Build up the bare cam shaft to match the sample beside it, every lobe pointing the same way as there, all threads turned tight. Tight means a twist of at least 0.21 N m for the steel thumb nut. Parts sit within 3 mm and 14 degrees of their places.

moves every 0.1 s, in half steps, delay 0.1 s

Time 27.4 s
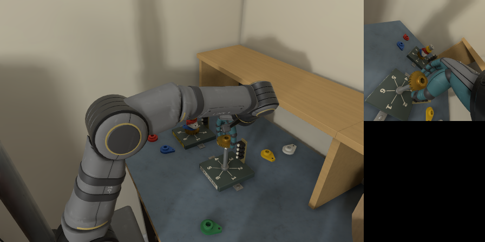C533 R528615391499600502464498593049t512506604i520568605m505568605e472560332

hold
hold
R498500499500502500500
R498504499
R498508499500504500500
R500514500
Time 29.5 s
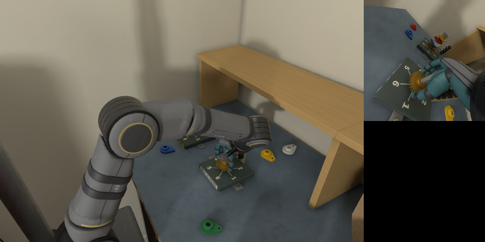C533 R528637391499600502466498594049t512506604i520567605m505567605e475562335

hold
R499502502500500500500t501510500i500495500m500497500
Rt499500500i500501500m500501500
Rt500499500
Rt500499500i500502500m500502500
R500496500t500499500i500503500m500503500
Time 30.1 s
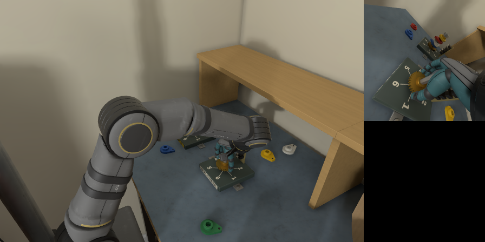C533 R528638391499600502466498594053t511503604i520568606m505568605e475562335

R501492498t500497500i500505500m500505500
R501478498t501495500i500509500m500509500
R501462498t501497500
R499440497501500498500t501499500
R493426497503500497500t501504500i500498500m500496500
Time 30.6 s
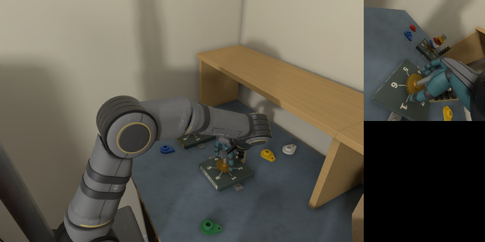C533 R528632391499600502466498594066t512499604i520578606m505578605e473561334

R476430496508500491500t500506500i500496500
R454446500515500485500m500495500
R425476511525502478500t500505500i500496500m500497500
R402502525530502476500t500502500i500501500m500499500
R388524543528502481500t500508500i500498500m500496500
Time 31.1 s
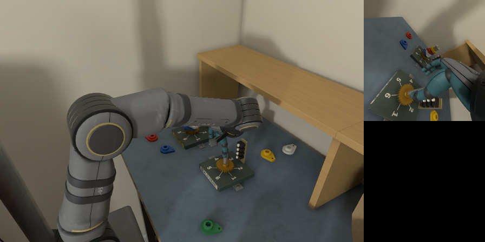C533 R517622393512598515466490594054t513506604i520573606m505572605e459555324

R383536559519502491500t500501500i500501500m500499500
R389544572507502503500t500507500i500496500m500497500
R392548578497502512500t500498500i500498500m501501500
R398550580486500518500
R404550576476500520500
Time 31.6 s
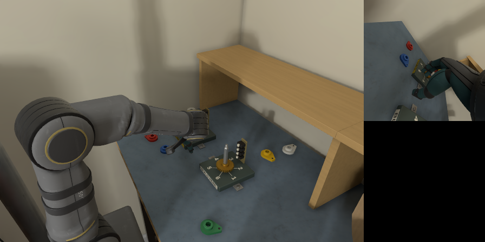C533 R495630407513597521468484593048t513510604i520571606m505570605e453554323

R420548564471500518500m500501500
R438542547471502516500
R461528529478502510500
R478516515486502507500
R491506505
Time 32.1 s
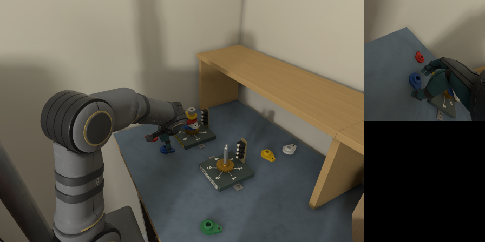C533 R480640418501600502469499595051t512508604i520571606m506571605e458556332

hold
hold
hold
R503504503502502501500
R503510508
R502518512504504502500
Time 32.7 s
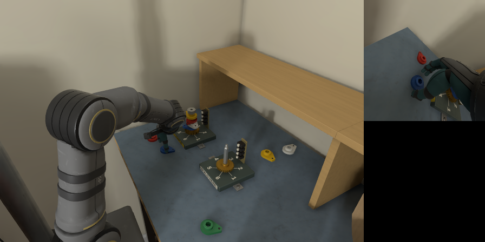C533 R479641418500600500470500595051t512508604i520571606m506571605e458557333

R502522512504504502500
R501524507504504502500
R502522505
R502518501
R500512500t500503500i500498500m500497500
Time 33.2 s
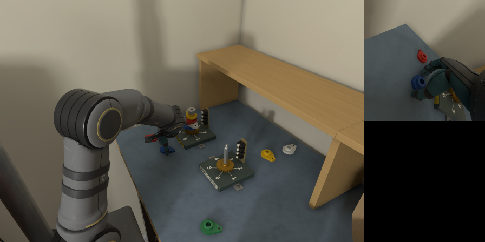C533 R479646420499600502472498596051t512508604i520571606m506571605e460558336

R501506498t500505500i500496500m500495500
Rm500495500
Rt500505500i500496500m500495500
Rt500505500i500495500m500495500
Ri500495500m500495500
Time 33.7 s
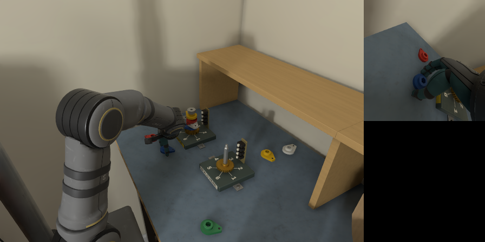C533 R479646420499600502473498596044t512509604i520566606m506565605e460558336

Ri500494500m500495500
Rt500505500i500494500m500495500
Rt500506500i500494500m500495500
Rt500502500i500494500m500499500
Rt500501500i500493500
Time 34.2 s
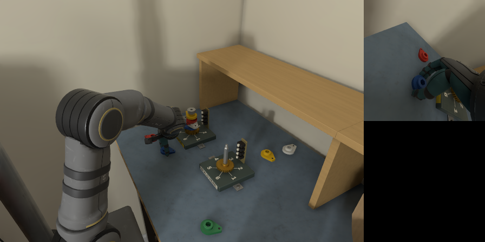C533 R479646420500600502473498596037t512509604i520558606m506559606e460558336

Rt501505500i500497499m500498499
Rt501511499i499496498m500495498
R501504498t501516498i499495498m500494498
R500500500
R502494501502502501500i499494499m499495499
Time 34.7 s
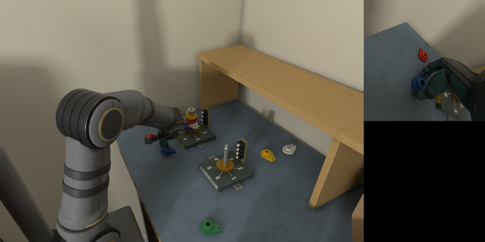C533 R479646420499600502473498596035t512509604i520556605m506557605e460558336

R502482501503506499500m499494499
R511462496504518500500
R518440493507532499500t501514499
R532424487509552499500
R541414481512566498500
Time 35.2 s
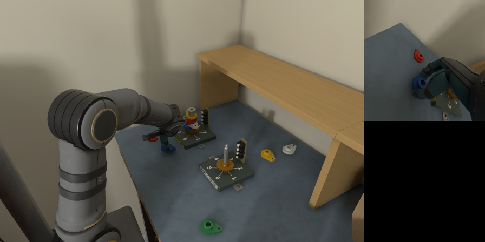C533 R481639420500600505485495599034t513511604i520556606m505558606e456556330

R550414476511578500500
R553420473513582501500
R558432471512584503500
R559442469509584504500
R562450468508586506500
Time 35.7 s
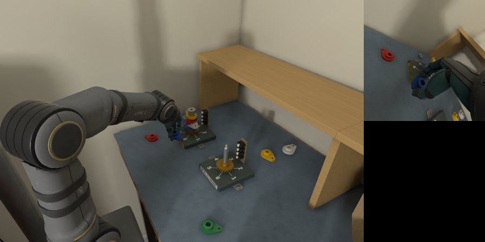C533 R492622415505599512541488590034t513511605i520556606m505558606e447554318

R563456466508586506500
R562464463508586506500
R560470463506586507500
R559476464506586507500
R559482464506586507500
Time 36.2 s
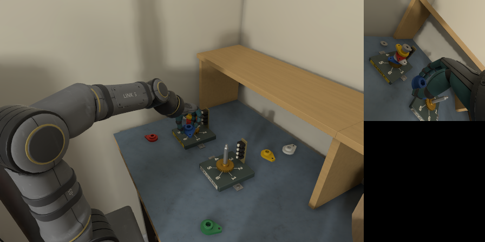C533 R504614407507599513587487548034t513511605i520556606m505558606e444554319

R556486465506586507500t500514498m500493497
R554490465503586508500
R552494466502586510500
R552498466500586511500
R549504467500586511500
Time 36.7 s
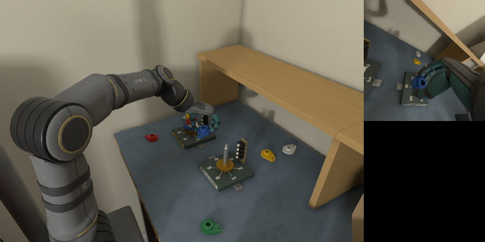C533 R516612400509599510599493486034t512511605i520556606m505558605e455555326

R548506469498584510500
R546510470496582509500
R541512470493580510500
R536514472492572509500
R529514478492560508500
